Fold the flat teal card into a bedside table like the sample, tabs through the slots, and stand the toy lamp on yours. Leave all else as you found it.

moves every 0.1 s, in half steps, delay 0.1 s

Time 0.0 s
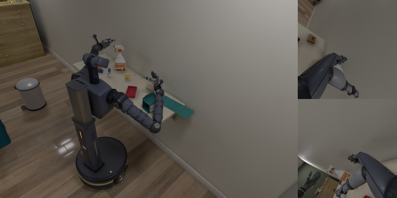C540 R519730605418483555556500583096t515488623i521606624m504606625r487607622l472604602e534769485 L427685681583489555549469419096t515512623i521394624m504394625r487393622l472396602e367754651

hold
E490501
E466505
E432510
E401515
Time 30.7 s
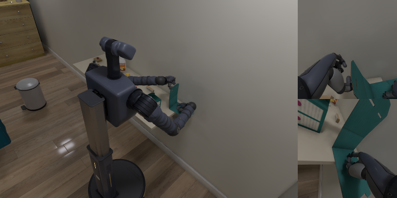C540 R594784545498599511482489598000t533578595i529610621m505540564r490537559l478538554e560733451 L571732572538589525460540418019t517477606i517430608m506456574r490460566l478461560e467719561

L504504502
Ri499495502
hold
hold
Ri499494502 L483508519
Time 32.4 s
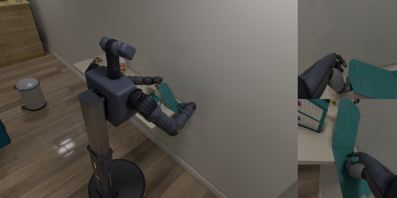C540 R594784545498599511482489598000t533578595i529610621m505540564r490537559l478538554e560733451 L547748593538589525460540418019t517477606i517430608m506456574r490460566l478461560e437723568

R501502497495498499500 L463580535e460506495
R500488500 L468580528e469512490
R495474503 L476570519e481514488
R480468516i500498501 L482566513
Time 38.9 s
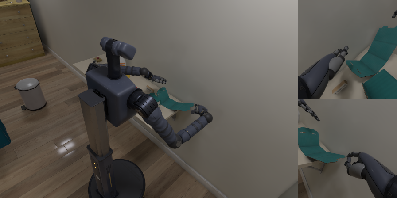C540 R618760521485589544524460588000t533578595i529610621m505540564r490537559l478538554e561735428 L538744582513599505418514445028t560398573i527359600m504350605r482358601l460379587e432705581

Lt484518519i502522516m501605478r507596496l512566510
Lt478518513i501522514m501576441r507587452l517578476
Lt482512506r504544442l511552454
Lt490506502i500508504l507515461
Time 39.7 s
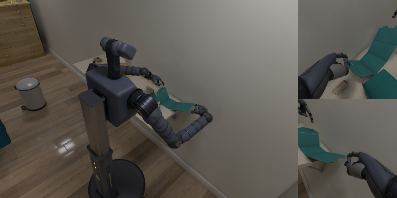C540 R618760521485589544524460588000t533578595i529610621m505540564r490537559l478538554e561735428 L539745582513599505418514445000t533421595i529390621m505460564r490462560l478462555e432705581

R493554508 L568532446500510504500r500500499e575518482
R493560508 L573538442501510506500e580520474
R492560509 L569542444501508506500e575522470
R490558510 L560550449499506503500e568524465
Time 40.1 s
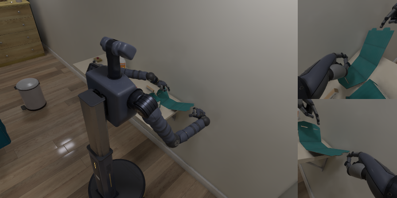C540 R616770522485588544524460588000t533578595i529610621m505540564r490537559l478538554e558737431 L551751572509599504414510450000t533422594i529390621m505460564r490462559l478463555e446708577

R485554513 L555560455
R480548517 L549568458500500500500
R481536515 L549572458
R491516508 L549572458
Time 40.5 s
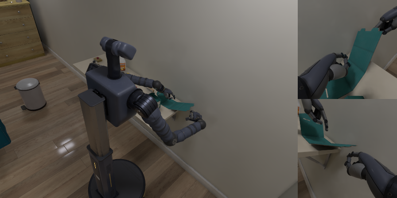C540 R612783526485588544524460588000t533578595i529610621m505540564r490537559l478538554e555739435 L565766561507600504413508452000t533422594i529390621m505460564r490462559l478463555e460714569

L538564466
L519550482
L508538493e512506484
L503530498
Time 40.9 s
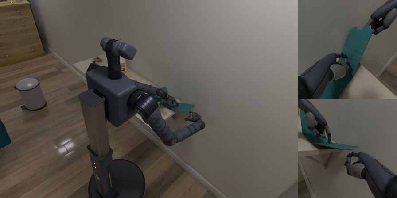C540 R612785526485589544524460588000t533578595i529610621m505540564r490537559l478538554e554740436 L572779555507600504413508452000t533422594i529390621m505460564r490462559l478463555e468720559

L502524499
L501526497
R498492504 L500522500
R490478510
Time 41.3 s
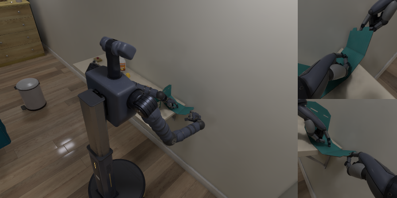C540 R612784526485589544524460588000t533578595i528609622m505540564r490537559l478538554e554739436 L573784554509600504413510452000t533422594i528389621m505460564r490462559l478463555e469721557

R478468518 Li501502501
R468462528 Li501503501
R462464534i501501499
R457470537
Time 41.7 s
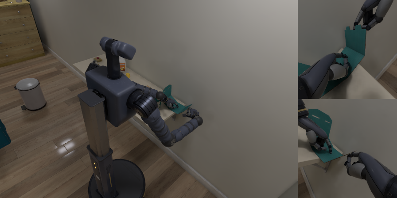C540 R606777531485589544524460588000t533578595i528609622m505540564r490537559l478538554e553740435 L573784554510599505413511452000t533422594i529389621m505460564r490462559l478463555e469721556

R458478538 Li500504501
R461490536
R466498529i502501500
R475502521 Li500504502
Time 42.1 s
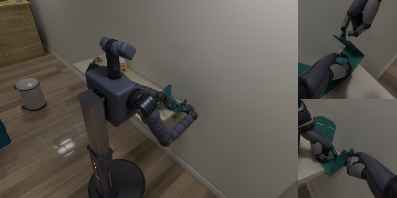C540 R597773538485589544524460588000t533578595i528609621m505540564r490537559l478538554e549742436 L573784554510599505413511452000t533422594i529389620m505460564r490462559l478463555e469721556

R485504513 Li500505502
R494504506i501501500
Li500505502
hold
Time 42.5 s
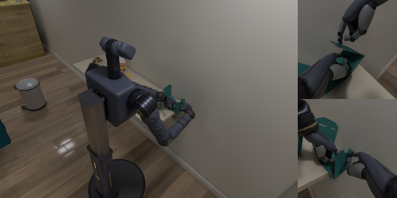C540 R594773541485589544524460588000t533578595i529610621m505540564r490537559l478538554e547743438 L573784554510599505413511452000t533422594i529389621m505460564r490462559l478463555e469721556

hold
Li500505502
hold
R504502502i499500500 Li500506503
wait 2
Li500504502
hold
R504502500
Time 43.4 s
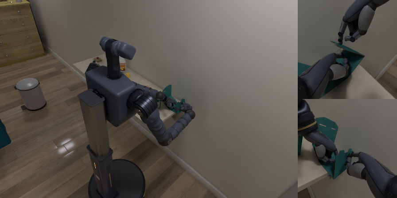C540 R594773541485588544524460588000t533578595i528610621m505540564r490537559l478538554e547743438 L573784554510599505413511452000t533422594i529390622m505460564r490462559l478463555e469721556

R516500488498502501500 Li500506502
R530498476i501499500 Li501505501
R543506466500502500500e513496490 Li501504501
R550516462
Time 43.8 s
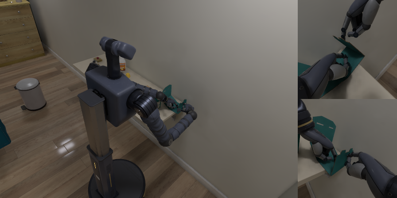C540 R598773537485589544525461588000t533578595i529610621m505540564r490537559l478538554e549742436 L573784554510599505413511452000t533422594i529390622m505460564r490462559l478463555e469721556

R550526462 Li500505501
R544532465 L498502501
R530518476 L492464507499502505500i500506501
R516498488i499500500 L486422515499504505500
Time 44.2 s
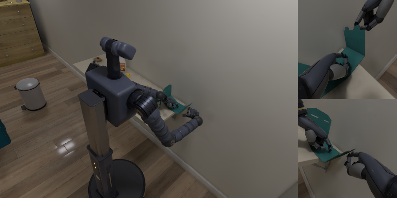C540 R608779529485589544526460588000t533578595i529609621m505540564r490537559l478538554e552741435 L572783554509599504413510452000t533422594i529391621m505460564r490462559l478463555e469721556

R506488494 L470406531500506500500i500499500
R500486496 L452420541499508498500i500496499e447464561
R495486499 L442432552498510497500i500496499e437462562
R490488503 L440442556498512497500
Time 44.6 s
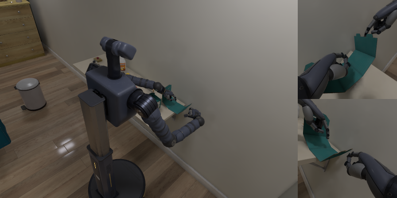C540 R610776528486589544526460588000t533578595i528609621m505540564r490537559l478538554e554740434 L565765562510599504410510457000t533422594i529392622m505460564r490462559l478463555e461715567

R489488504 L434454561498512497500
R489488504 L430466566498514497500
R488488503 L428474567498514497500
R487488505 L426478568497514495500e414460531
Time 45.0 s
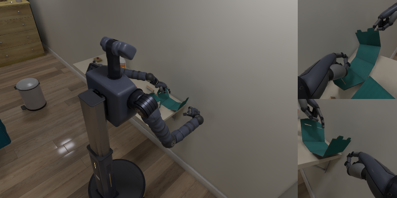C540 R607774528486589544526460588000t533578595i528609621m505540564r490537559l478538554e553741433 L550755576513599502407513466000t533422594i529391621m505460564r490462559l478463555e443708578

R485490506 L427480570497516495500e416456526
R486492508 L429488569497516495500e422458517
R487494510 L432508567497518495500
R487494510 L439528563496522493500
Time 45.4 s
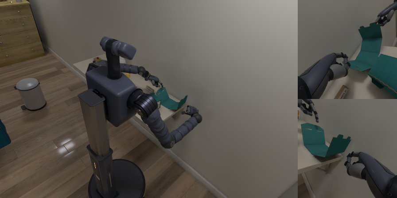C540 R605772530486589544526460588000t533578595i528609621m505540564r490537559l478538554e552741432 L534752590517598498404516477000t533422594i529391621m505460564r490462559l478463555e425699583

R485496511 L464558546496520493500
R486496512 L489576525499516494500
R487498514 L506558503
R485496513 L516522491499504498500
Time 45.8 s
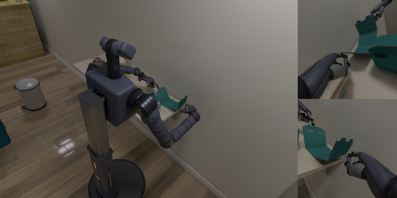C540 R601771533486589544526460588000t533578595i528609621m505540564r490537559l478538554e550742433 L528765599521598494403521489000t533422594i529391621m505460564r490462559l478463555e420700583

R474480520497502502500 L529486474
R463462528493502504500 L542468462
R452454537492502507500 L551472457
R444458544491502508500 L550488455
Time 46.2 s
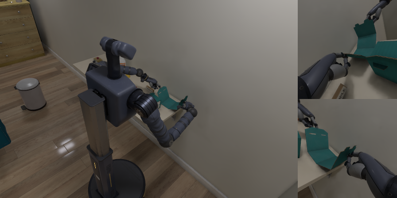C540 R595765538484590541528464589000t533578595i528609621m505540564r490537559l478538554e549742435 L536762593522597493403521490000t533422594i529391621m505460564r490462559l478463555e424701583

R444466546489504509500 L542494464e535500501
R444474546491504508500 L530496476
R446486543492502507500e496498530 L514496488
R450498538494502506500i501501500e503496521 L501498497
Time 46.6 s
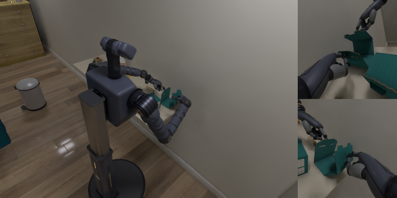C540 R582759548480591535532472591000t533578595i528609621m505540564r490537559l478538554e547743442 L544761586522597493403521490000t533422594i529391621m505460564r490462559l478463555e432701583

R459506533e505496513 L491500505
R465512527498500501500e507496505 L489502509
R474512520 L491504508
R483510514 L492502507
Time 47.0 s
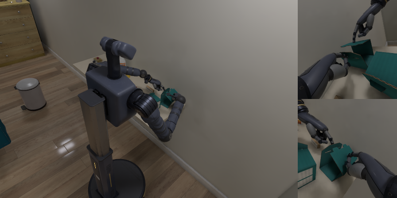C540 R573760554478592533533475591000t533578595i529611621m505540564r490537559l478538554e548742445 L542761587522597493403521490000t533422594i529391621m505460564r490462559l478463555e431701583

R489508509 L494502506
R495506503i500499500
L498500501
Ri500498500
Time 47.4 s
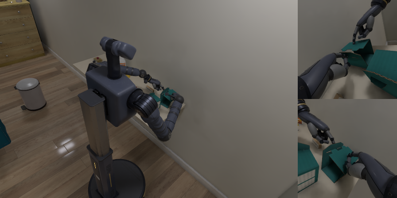C540 R571761556478592533533475591000t533578595i529611621m505540564r490537559l478538554e547742446 L541761588522597493403521490000t533422594i529391621m505460564r490462559l478463555e430701583

hold
hold
Ri500498501
hold
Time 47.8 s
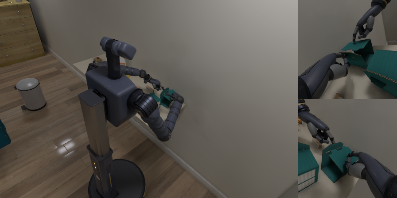C540 R572761556478592533533475591000t533578595i529610621m505540564r490537559l478538554e547742446 L541761588522597493403521490000t533422594i529391621m505460564r490462559l478463555e430701583

hold
R499500498
hold
hold
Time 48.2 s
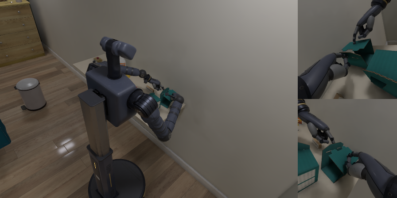C540 R571761556478592533533475591000t533578595i529609621m505540564r490537559l478538554e547742446 L541761588522597493403521490000t533422594i529391621m505460564r490462559l478463555e430701583

Ri500499501
hold
R495500503
R489502509e505498501
R485504513i499500500e510496501 L502500499
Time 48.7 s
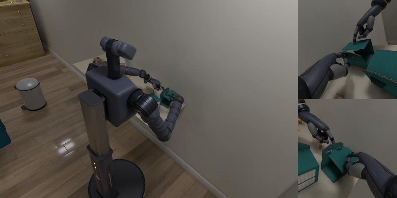C540 R571761556478592533533475591000t533578595i529609622m505540564r490537559l478538554e546742446 L541761588522597493403521490000t533422594i529391621m505460564r490462559l478463555e430701583

R485504513i500501500e508496502
R487504510e504496502 L502500499
R496504505i500501499 Li500499500
R498504501i500499500
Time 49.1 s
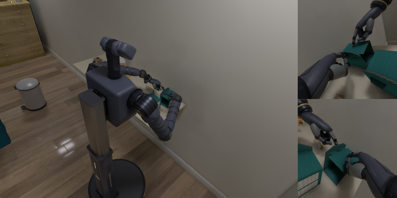C540 R568762559478592533533475591000t533578595i529610622m505540564r490537559l478538554e548741446 L541761588522597493403521490000t533422594i529391621m505460564r490462559l478463555e430701583

R498504501i500500499
R498504501i500499500 L502500499i500499500
R500506500
hold
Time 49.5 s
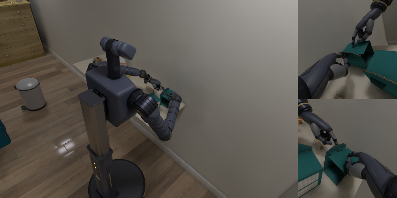C540 R568763559478592533533475591000t533578595i528611621m505540564r490537559l478538554e548741446 L541761588522597493403521490000t533422594i529391622m505460564r490462559l478463555e430701583

R500506500 Li500498499
Ri501499501 Li500498499
R498504501i501498501 L502500499
Ri500498501 Li501499499
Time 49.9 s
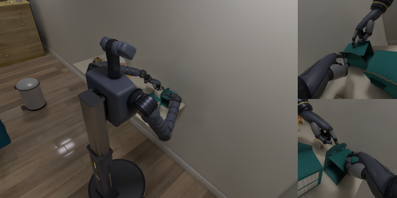C540 R568763559478592533533475591000t533578595i529611621m505540564r490537559l478538554e548741446 L541761588522597493403521490000t533422594i528390622m505460564r490462559l478463555e430701583

R498506501
Ri499497501
Li501499500
hold
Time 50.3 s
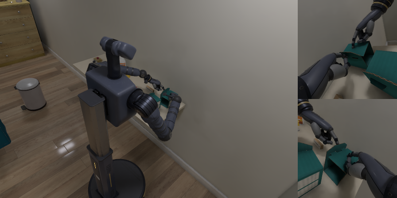C540 R568764559478592534533474591000t533578595i530611621m505540564r490537559l478538554e547742446 L542761588522597493403521490000t533422594i528390621m505460564r490462559l478463555e430701583

hold
R497506502i499496501
R494508506 L500500500
R491508508 L498500501i501500500
R491508508i499495502e509496504 L497500502
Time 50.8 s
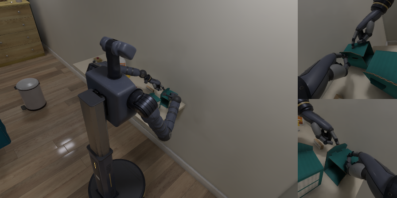C540 R567764559478592534533474591000t533578595i529611621m505540564r490537559l478538554e547742447 L542761588522597493403521490000t533422594i529390621m505460564r490462559l478463555e430701583

R491510508e516494500
R494510506e514494501 L502502499
R495510503i499495502 L505502497
R495510503i500495502 L509502495
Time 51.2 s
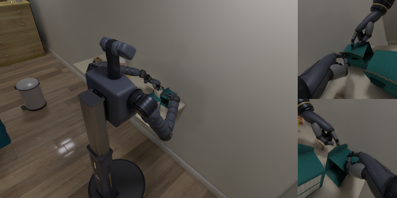C540 R566764561479591535533473590000t533578595i528611621m505540564r490537559l478538554e549741446 L541761588522597493403521490000t533422594i529391622m505460564r490462559l478463555e430701583

Ri500494503 L509502495
Ri501494503 L508502493
Li502497498
Ri502495502 L505504497
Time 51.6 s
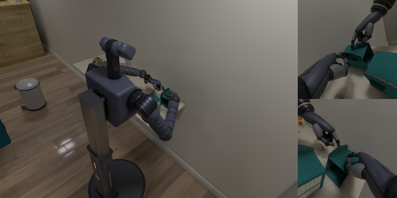C540 R566764561479591535534473590000t533578595i527610622m505540564r490537559l478538554e549741446 L542761587522597493403521490000t533422594i528392622m505460564r490462559l478463555e431702583

Li503496498
Ri502496501
L502502499i503496499
R497510502 L499502503
R498504501 L494500506i503497499
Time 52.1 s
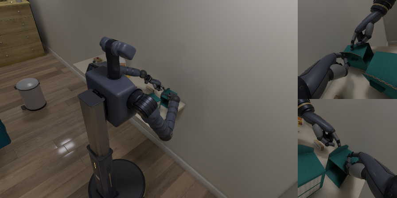C540 R566764561479591535534473590000t533578595i528610621m505540564r490537559l478538554e549741446 L542761587522597493403521490000t533422594i528391621m505460564r490462559l478463555e431702583

R498490501i502495502 L482490517i503497499
R501474497 L469478530500498500500i502497499
R507472492i500497501 L448476546495486499500i499500500
R510478485i499503499 L433482560488476495500i498502501
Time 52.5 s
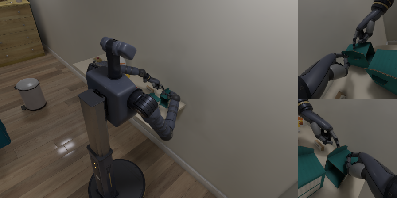C540 R566762561478592534533475591000t533578595i530607623m505540564r490537559l478538554e550740447 L540759589522597493403521490000t533422594i531388620m505460564r490462559l478463555e427700583

R511484482i499504498 L425486566484472493500e433480500
R511486482 L425486571483470494500
R512490481 L427484570483470494500i499501500
R511488482 L426486568485472495500
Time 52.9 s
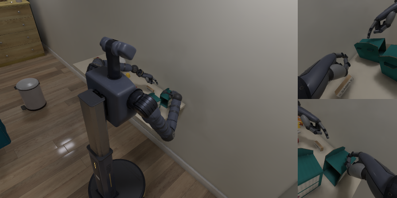C540 R568757557478592533533475591000t533578595i529609621m505540564r490537559l478538554e552740444 L523755605528595488408523468000t533422594i529390621m505460564r490462559l478463555e413696583

R511488482 L426488568485474495500
R512488484 L426492568487474494500
R512488484 L426494568488474495500
R512486481 L427494570488476495500
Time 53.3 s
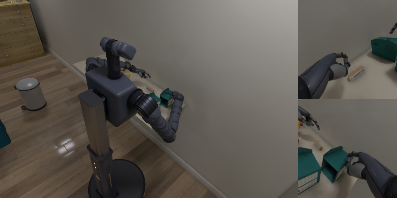C540 R570755554478592533533475591000t533578595i529609621m505540564r490537559l478538554e554739441 L507752620536592484418522447000t533422594i529390621m505460564r490462559l478463555e401693581

R512488481 L427496570488476495500
R512488484 L426496568488476495500e477490492
R511488482 L426494568488476495500e484490496
R511486482 L425494569488476495500e485494495
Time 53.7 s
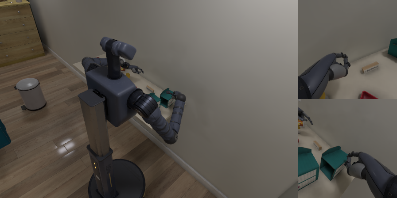C540 R573752550478592533533475591000t533578595i529609621m505540564r490537559l478538554e556738438 L491751635542589482431519431000t533422594i529390621m505460564r490462559l478463555e395692578

R511488482 L425496566485476495500
R512488484 L428494567487476494500
R513488483 L431494565488478495500
R511488482 L440496556489480497500
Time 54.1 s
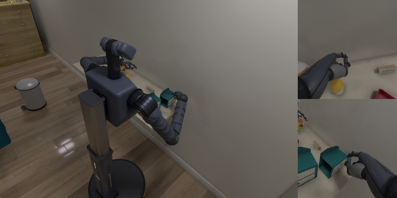C540 R575749546478592533533475591000t533578595i529609621m505540564r490537559l478538554e558737435 L475749650549585482446514417000t533422594i529390621m505460564r490462559l478463555e393691577

R511488482 L461498536495486499500
R512488484 L481498518497494499500
R507492489
hold
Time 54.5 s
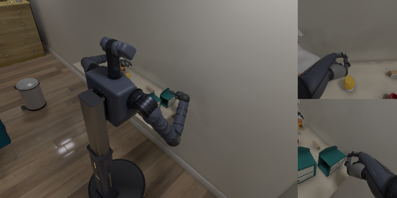C540 R578746542478592533533475591000t533578595i529609621m505540564r490537559l478538554e560736432 L466749659553583482455510412000t533422594i529390621m505460564r490462559l478463555e394692578

hold
hold
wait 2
Lt499502502
L500500500t498515515i496501501m500499502
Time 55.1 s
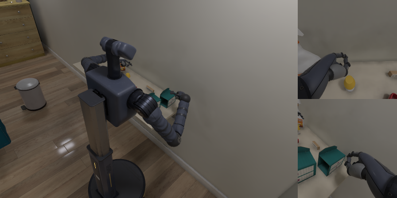C540 R578746542478592533533475591000t533578595i529609621m505540564r490537559l478538554e560736432 L466748659553583482455510411000t533422594i529390621m505460564r490462559l478463555e394692578

Lt493547531i491502502m501499505r500500502l500500501
Lt488573527i491503502m501497508r500500503l501500502
Lt486569512i492504502m501498507r500498506l501499504
Lt489545499i495503501m500498505
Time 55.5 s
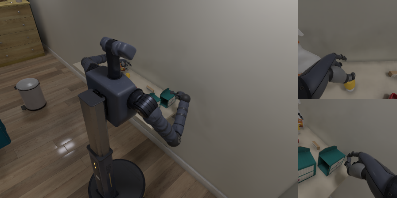C540 R578746542478592533533475591000t533578595i529609621m505540564r490537559l478538554e560736432 L465749659553583482455510411026t527466625i520392623m506459569r490462561l478463556e394692578

Lt494521496m500499503
hold
Lt499503499r500499501l500499501
L500506500500492500500t499489501i499507502
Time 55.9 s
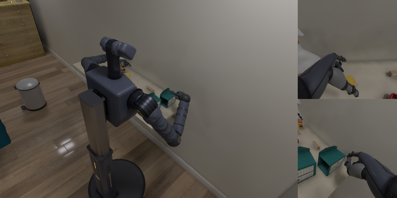C540 R578746542478592533533475591000t533578595i529609621m505540564r490537559l478538554e560736432 L465749659553583482455510411070t516511623i516395624m506457574r490460565l479462559e394692578

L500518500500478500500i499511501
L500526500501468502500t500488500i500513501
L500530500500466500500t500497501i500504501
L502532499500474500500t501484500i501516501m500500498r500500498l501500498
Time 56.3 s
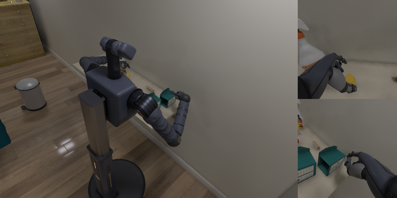C540 R578746542478592533533475591000t533578595i529609621m505540564r490537559l478538554e560736432 L466753660554584492471510405051t515498624i515408626m506457574r490460566l478461560e392691577

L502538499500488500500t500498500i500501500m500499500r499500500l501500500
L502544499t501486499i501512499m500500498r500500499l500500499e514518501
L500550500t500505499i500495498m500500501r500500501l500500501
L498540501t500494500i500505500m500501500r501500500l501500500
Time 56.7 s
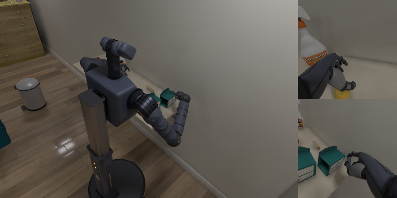C540 R578746542478592533533475591000t533578595i529609621m505540564r490537559l478538554e560736432 L466762660555583497479510403036t516488625i516418626m506456573r490460565l479461559e393692577

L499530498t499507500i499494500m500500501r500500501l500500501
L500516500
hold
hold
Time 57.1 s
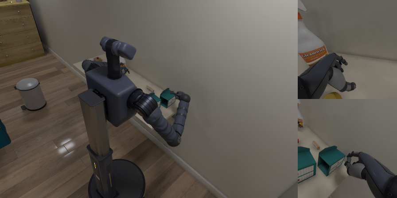C540 R578746542478592533533475591000t533578595i529609621m505540564r490537559l478538554e560736432 L466767660555583497479510403044t515494625i515412626m506457574r490460566l478461560e395697577

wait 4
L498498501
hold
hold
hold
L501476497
